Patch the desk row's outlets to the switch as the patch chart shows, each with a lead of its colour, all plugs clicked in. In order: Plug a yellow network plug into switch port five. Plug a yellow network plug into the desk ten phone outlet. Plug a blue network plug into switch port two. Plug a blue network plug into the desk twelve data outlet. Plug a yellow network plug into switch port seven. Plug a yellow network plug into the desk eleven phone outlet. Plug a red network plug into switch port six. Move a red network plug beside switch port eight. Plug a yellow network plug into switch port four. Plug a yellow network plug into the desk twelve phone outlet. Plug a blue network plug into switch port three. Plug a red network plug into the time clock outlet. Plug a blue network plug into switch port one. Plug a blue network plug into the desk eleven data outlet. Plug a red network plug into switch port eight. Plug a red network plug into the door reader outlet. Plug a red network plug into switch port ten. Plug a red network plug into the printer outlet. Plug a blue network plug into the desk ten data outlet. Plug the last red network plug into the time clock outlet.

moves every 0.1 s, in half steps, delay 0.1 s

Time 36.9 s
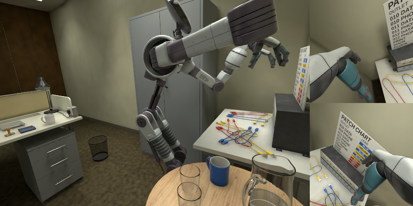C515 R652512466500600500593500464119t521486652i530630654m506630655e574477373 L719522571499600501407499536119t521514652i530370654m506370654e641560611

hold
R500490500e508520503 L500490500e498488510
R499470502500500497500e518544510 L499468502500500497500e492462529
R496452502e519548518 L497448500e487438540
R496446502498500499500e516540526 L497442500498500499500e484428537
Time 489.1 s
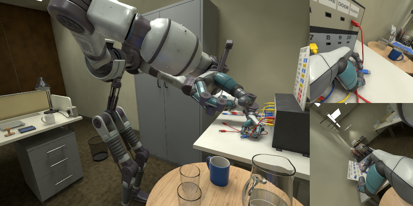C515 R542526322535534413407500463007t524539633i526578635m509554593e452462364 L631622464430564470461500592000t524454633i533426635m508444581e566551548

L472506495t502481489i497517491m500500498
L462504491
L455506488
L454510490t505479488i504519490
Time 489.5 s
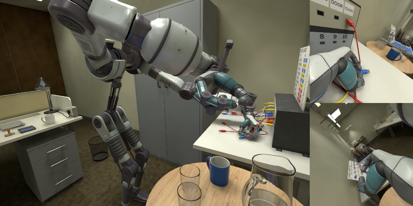C515 R542526322535534413407500463007t524539633i526578635m509554593e452461364 L625621462429564470461500592000t523450632i527429633m508444579e561562557

L460512491
L467516494
hold
hold
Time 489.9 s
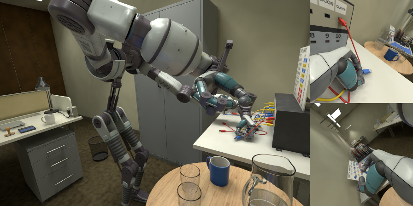C515 R542526322535534413407500463007t524539633i526578635m509554593e452462364 L620620461430564469460501592000t524450632i527429633m508444579e558566561

hold
hold
hold
L489506502
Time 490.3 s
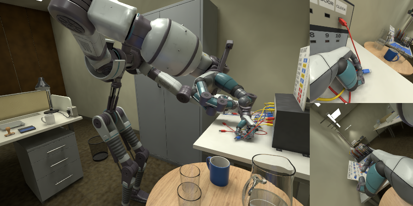C515 R542526322535534413407500463007t524539633i526578635m509554593e452462364 L620620461429563469460501592000t524450632i528429633m508444579e558566561

L492494504e504500515
L493478510e504498525
L494464515
L495460521
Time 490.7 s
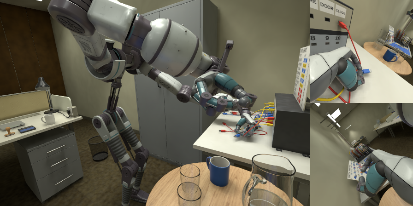C515 R542526322535534413407500463007t524539633i526578635m509554593e451461364 L620614463429564470461500592000t524450632i528429634m508444579e558566566

L494464523
L493474520
L491484516t503482489i503517491
L493494510
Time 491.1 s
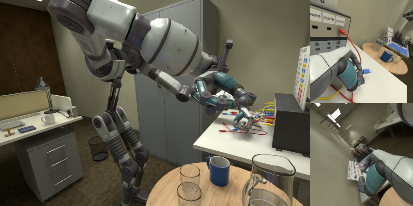C515 R542526322535534413407500463007t524539633i526578635m509554593e451461364 L618608467429564470461499592000t524450633i528430634m508444579e558568572

hold
hold
Lt504481489i502518489
hold
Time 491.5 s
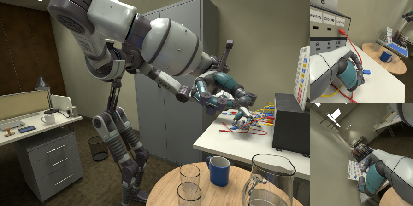C515 R542526322535534413407500463007t524539633i526578635m509554593e452461364 L618608467429564470461499592000t523449632i529429636m508444579e557568573

hold
hold
L498504499t504484491i503518488
hold
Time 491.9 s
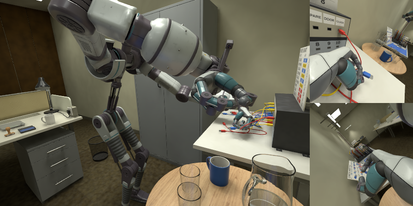C515 R542526322535534413407500463007t524539633i526578635m509554593e452461364 L618608467429564470461499592000t524446631i528430636m508444579e557568572

hold
Li504519488
hold
hold
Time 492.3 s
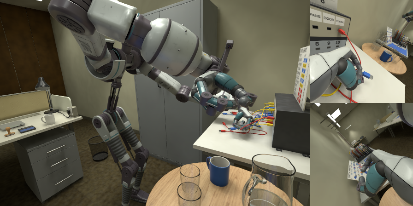C515 R542526322535534413407500463007t524539633i526578635m509554593e452461364 L618608467429564470461499592000t523446631i527431636m508444579e557568572

Lt504483490
hold
hold
hold
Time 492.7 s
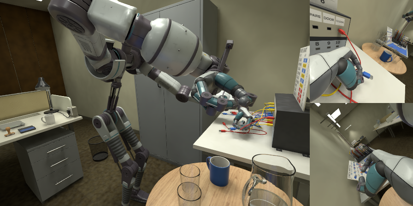C515 R542526322535534413407500463007t524539633i526578635m509554593e452461364 L618608467429564470461499592000t523446632i527431636m508444579e557568572

hold
hold
L493508510
L487518518
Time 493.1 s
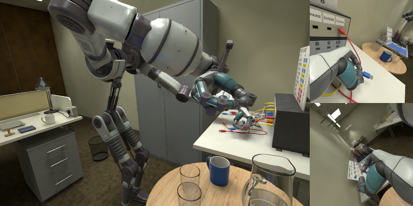C515 R542526322535534413407500463007t524539633i526578635m509554593e452461364 L618609468429564470461499592000t523446632i527431636m508444579e557569573

L486532520
L484540516
L485544511
L494536505
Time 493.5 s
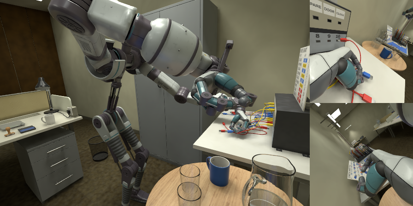C515 R542526322535534413407500463007t524539633i526578635m509554593e452462364 L615617472429563470461499592000t523446632i527430637m508444579e554572576

L499524502
L500518500
L500508500t503491494i503513491m500501503
Lt502505499i501500496m500500507
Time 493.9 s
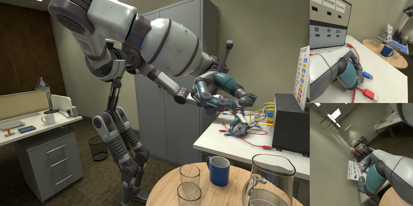C515 R542526322535534413407500463007t524539633i526578635m509554593e452461364 L615620472429564470461500592000t523446632i527430637m508445579e553572575

Lt501515502i499491499m500503511
L498504499t501517502i498489499m500501511
Lt500512502i498491501m500499511
Lm500497509
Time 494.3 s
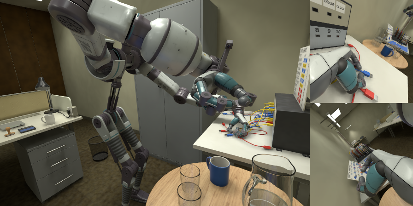C515 R542526322535534413407500463007t524539633i526578635m509554593e452462364 L615620472429564470461500592008t524462633i526421635m508447590e553573575

Lt500501500m500497507
Li500501500m500497505
hold
hold
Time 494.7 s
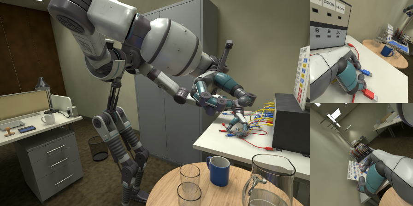C515 R542526322535534413407500463007t524539633i526578635m509554593e452462364 L615620472429564470461500592010t524463633i526420635m509445595e553573575

hold
Lm500499502
Lm500499501
hold
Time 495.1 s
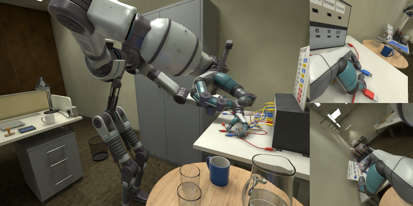C515 R542526322535534413407500463007t524539633i526578635m509554593e452462364 L615620472430564470461500592010t524463633i526421635m509445595e553573575

L498500499m500500499
L498488499t500497499i500502499m500500497
L498484496500506500500t501495499i501504499m500501496
L494490491502516494500t500500501i500500501m500501500
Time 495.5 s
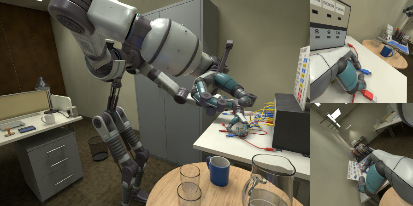C515 R542526322535534413407500463007t524539633i526578635m509554593e452462364 L615618472429564471462500593007t524461632i526423634m509445592e554572575

L491498489504524491500t500501501
L492500487504528488500
L492502487504528488500i500499500
L490502486504528488500
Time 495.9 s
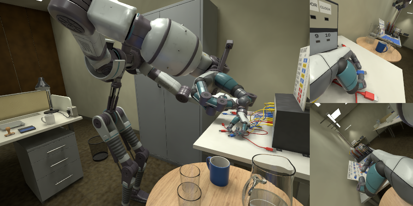C515 R542526322535534413407500463007t524539633i526578635m509554593e452461364 L612618470431571486481500598008t524462633i526421636m509446593e558567567

L491502491504522491500
L496500495501512496500
hold
hold
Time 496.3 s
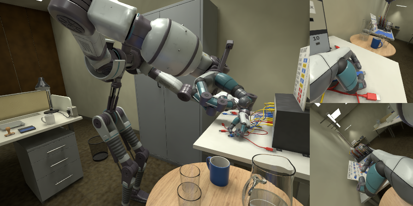C515 R542526322535534413407500463007t524539633i526578635m509554593e452462364 L612618469433574494491500600008t524462633i526421635m509446593e560564563

hold
L503502502501490498500
L508504503501478498500
L509504504500474500500e485524546
L509502501500476500500
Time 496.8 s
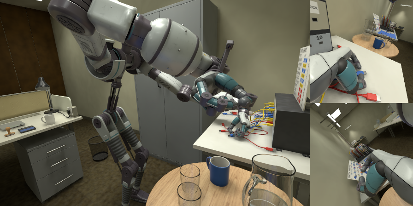C515 R542527322535534413407500463007t524539633i526578635m509554593e452462364 L613619469434574488481500598008t524462633i526421635m509446593e558567569

L506510502
L500518500500494500500
L501514498
L500506500
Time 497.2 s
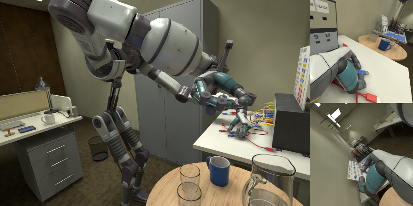C515 R542526322535534413407500463007t524539633i526578635m509554593e452462364 L614621469435574482472499596008t524462633i526421635m509446593e556569572

Lm500499500
Lt500498500i500502500
Lt500495500i501505500
hold
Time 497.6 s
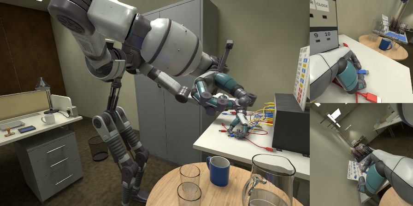C515 R542526322535534413407500463007t524539633i526578635m509554593e452462364 L614621469436574482472499596007t524461633i526422635m509445593e556569572

Li501505500
Lt500502500i499500500
Lt501494497i501507497m500500498
Lt501486493i502514492m500501496
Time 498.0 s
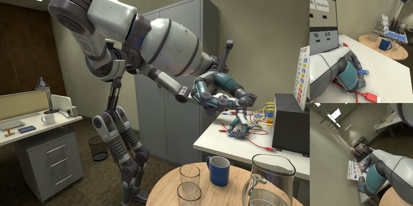C515 R542526322535534413407500463007t524539633i526578635m509554593e452462364 L614621469436574482472499596003t524459633i527426636m509445593e556569572

Lt502481490i504519489
Lm500500496
Lt503481491m500500496
Lm500500496
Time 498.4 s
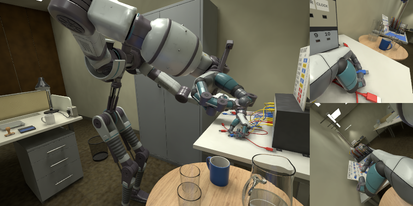C515 R542526322535534413407500463007t524539633i526578635m509554593e452462364 L614622469436574482472499596000t524457633i527428635m509446588e556569572

Lm500500496
hold
Lm500500496
hold
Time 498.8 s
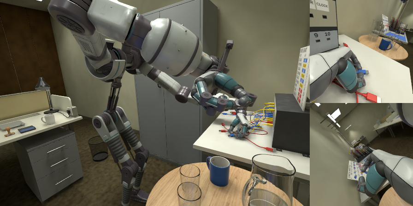C515 R542526322535534413407500463007t524539633i526578635m509554593e452462364 L614621469436574482472499596000t524457633i527427635m509446583e556569572

Lm500499497
L501498498
hold
hold
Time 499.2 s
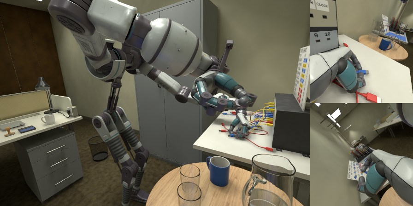C515 R542526322535534413407500463007t524539633i526578635m509554593e452462364 L614621469436574482472499596000t524457633i527427635m509445580e556569571

hold
L503480507500494500500
L508456513500484500500
L515436520498472499500
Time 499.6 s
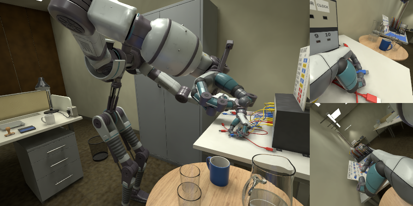C515 R542527322535534413407500463007t524539633i526578635m509554593e452462364 L615618469436574480469499595000t524457633i527427635m509445580e556570576

L516426526498462499500
L519434533500452500500
L518448534500450500500
L518462534500448500500
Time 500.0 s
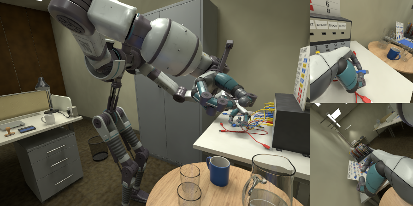C515 R542526322535534413407500463007t524539633i526578635m509554593e452462364 L619604475446575462442499581000t524457633i527427635m509445580e550574594

L519468533500448500500
L519474533500448500500
L519478533501448498500
L520480534501448498500
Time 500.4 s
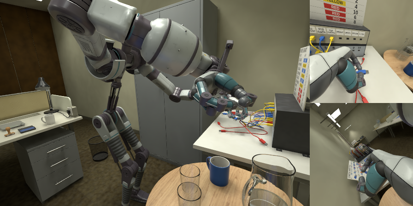C515 R542526322535534413407500463007t524539633i526578635m509554593e452462364 L624597481465576445415499553000t524457633i527427635m509445580e543576608

L522480532501448498500
L523482530503448500500
L525484530503448500500
L527488528503448500500
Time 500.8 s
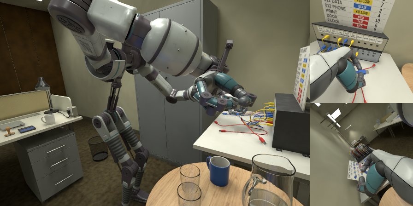C515 R542526322535534413407500463007t524539633i526578635m509554593e452462364 L630592488489577437401499516000t524457633i527427635m509445580e535582610

L527490528503448500500e474532464
L529488528503448500500e480528455
L533488530504446501500e486526444
L535490530503446502500
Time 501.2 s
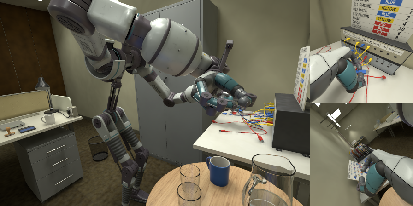C515 R542526322535534413407500463007t524539633i526578635m509554593e452461364 L638589495514577438403499477000t524457633i527427635m509445580e530588601

L541490529503448500500
L542492527504450501500
L541494526503452502500
L538494522502458501500e517498444
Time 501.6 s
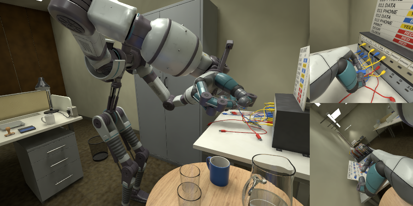C515 R542526322535534413407500463007t524539633i526578635m509554593e452462364 L647586502535577447418498443000t524457633i527427635m509445580e530591587

L532496517503468500500
L519500511504480501500
hold
hold
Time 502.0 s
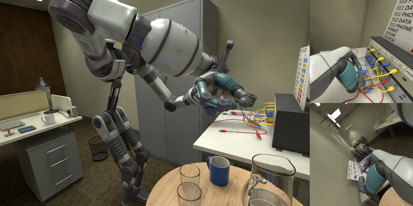C515 R542526322535534413407500463007t524539633i526578635m509554593e452462364 L653585506545578456431499428000t524457633i527427635m509445580e533590581

hold
hold
L500500500
hold
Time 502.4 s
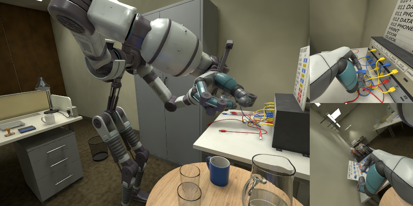C515 R542526322535534413407500463007t524539633i526578635m509554593e452462364 L653585506545578456431499427000t524457633i527427635m509445580e533590581

hold
hold
hold
hold
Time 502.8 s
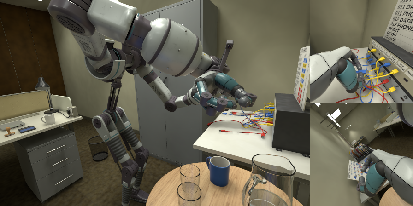C515 R542526322535534413407500463007t524539633i526578635m509554593e452462364 L653585506545578457431499427000t524457633i527427635m509445580e533590581

hold
L519496508500494500500
L539492517500486500500
L563490522499478502500
L577494522500470503500
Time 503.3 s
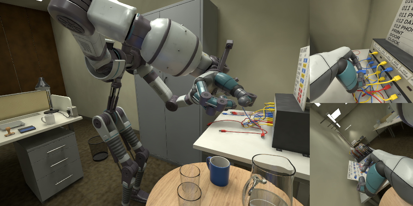C515 R542526322535534413407500463007t524539633i526578635m509554593e452462364 L661584509548578461438498421000t524457633i527427635m509445580e537588576

L588496510502470501500e556454441
L588498496502474501500e558446441
L579502482502484501500e552448443
L564504471e546450466
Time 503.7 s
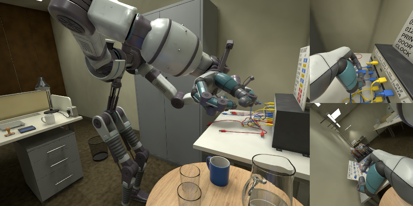C515 R542526322535534413407500463007t524539633i526578635m509554593e452462364 L680584509553579470454498411000t524457633i527427635m509445580e549577564

L546506473e540456489
L533502481e529468493
L515502489
L503500495
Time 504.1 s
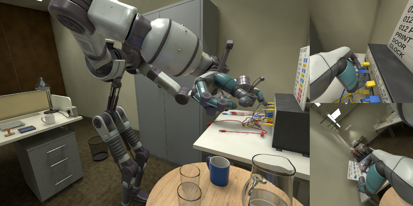C515 R542527322535534413407500463007t524539633i526578635m509554593e452462364 L688585504553579471454498411000t524457633i527427635m509445580e555570561

hold
hold
L507502497
L512504494
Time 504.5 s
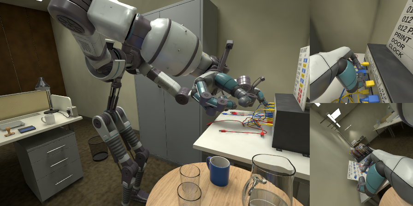C515 R542526322535534413407500463007t524539633i526578635m509554593e452462364 L688585504554579471454498411000t524457633i527427635m509445580e555570561

L509502494
hold
hold
hold
